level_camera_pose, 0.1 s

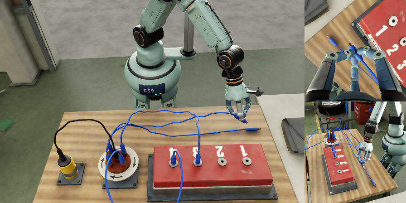R 298 800 719, 22 93 -31, -92 9 -38, 9, tips 0 -9 144, 13 6 145, -13 5 145. Base. Camera 960, -5 69 72, 100 7 0
R574700430522593469408509462009t500500500i500500500m500500500 B500500500

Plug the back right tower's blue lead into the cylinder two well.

R571696423508593464409492459000t500504498i480494488m520494488
